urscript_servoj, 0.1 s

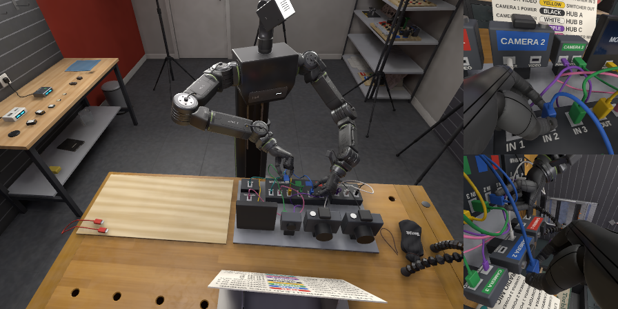R joints 94 45 -113 121 13 -43 26, 551 -81 200, 76 -16 -62, 25 97 5, 7, tips 13 25 105, 13 52 105, 6 37 53, -9 36 47, -18 35 42. L joints 40 31 -48 79 84 -44 17, 568 49 76, -24 -70 -67, -95 30 4, 7, tips 15 -25 104, 13 -51 105, 6 -38 53, -9 -36 47, -18 -35 43. Torso joints 847. Base. Camera 1144 -426 925, -72 16 -68, 25 97 -4
servoj([1.6446, 0.7882, -1.9725, 2.1087, 0.2292, -0.7433, 0.4522]) # right
rq_move(232) # right
set_thumb([0.013, 0.025, 0.105]) # right
set_index([0.013, 0.052, 0.105]) # right
set_middle([0.006, 0.037, 0.053]) # right
set_ring([-0.009, 0.036, 0.047]) # right
set_little([-0.018, 0.035, 0.042]) # right
servoj([0.6926, 0.5331, -0.8424, 1.3833, 1.4682, -0.7748, 0.2996]) # left
rq_move(233) # left
set_thumb([0.015, -0.025, 0.104]) # left
set_index([0.013, -0.051, 0.105]) # left
set_middle([0.006, -0.038, 0.053]) # left
set_ring([-0.009, -0.036, 0.047]) # left
set_little([-0.018, -0.035, 0.043]) # left
set_torso([0.847])
set_base([0.000, 0.000, 0.0000])

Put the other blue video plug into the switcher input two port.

servoj([1.6496, 0.7882, -1.9729, 2.1077, 0.2358, -0.7412, 0.4498]) # right
rq_move(255) # right
set_thumb([0.015, 0.045, 0.098]) # right
set_index([0.016, 0.034, 0.098]) # right
servoj([0.6853, 0.5279, -0.8443, 1.3642, 1.4871, -0.7676, 0.3025]) # left
rq_move(255) # left
set_thumb([0.016, -0.050, 0.095]) # left
set_index([0.018, -0.029, 0.095]) # left
set_middle([0.005, -0.038, 0.053]) # left
set_little([-0.018, -0.035, 0.042]) # left
set_torso([0.845])
set_base([0.000, 0.000, 0.0001])
